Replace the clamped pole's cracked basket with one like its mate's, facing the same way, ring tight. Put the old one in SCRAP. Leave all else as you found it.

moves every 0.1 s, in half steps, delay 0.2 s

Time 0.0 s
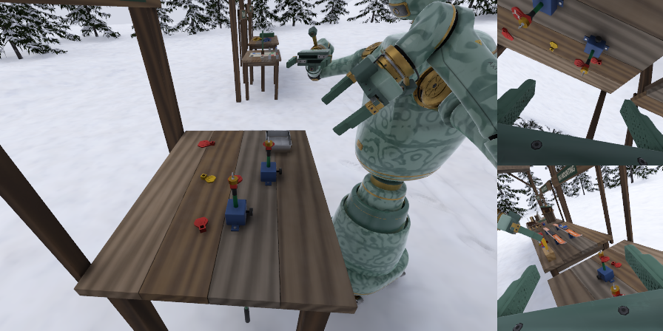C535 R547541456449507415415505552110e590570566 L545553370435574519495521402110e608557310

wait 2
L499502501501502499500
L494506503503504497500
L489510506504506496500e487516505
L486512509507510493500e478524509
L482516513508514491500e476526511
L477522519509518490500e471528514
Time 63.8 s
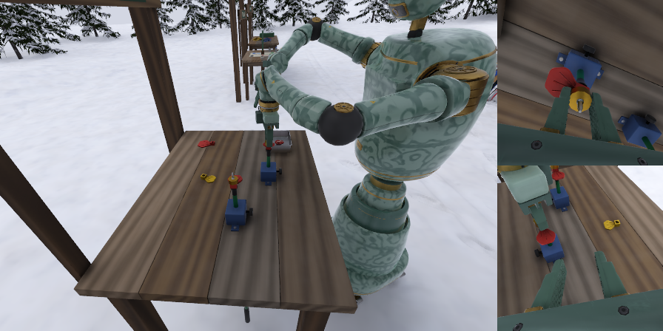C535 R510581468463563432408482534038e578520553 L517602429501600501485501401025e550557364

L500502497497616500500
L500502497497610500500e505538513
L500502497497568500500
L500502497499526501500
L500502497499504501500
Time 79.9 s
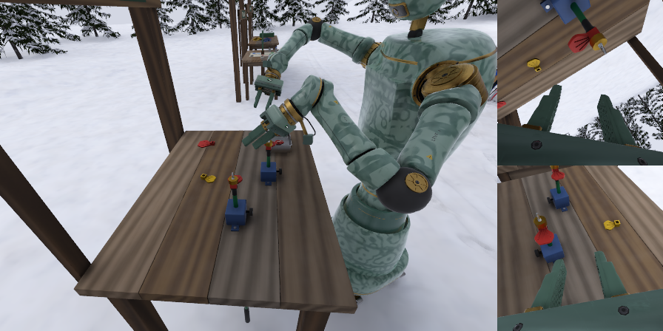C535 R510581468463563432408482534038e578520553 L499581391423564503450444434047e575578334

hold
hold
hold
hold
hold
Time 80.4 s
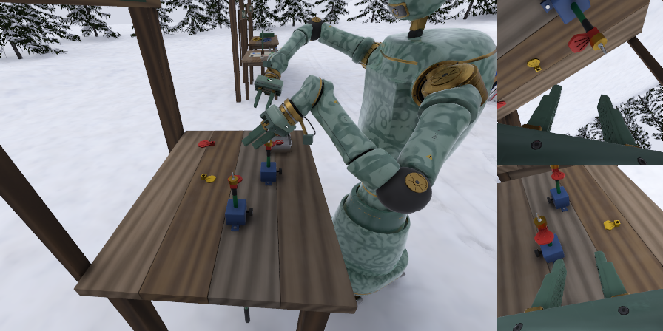C535 R510581468463563432408482534038e578520553 L499581391423564503450444434047e575578334

done
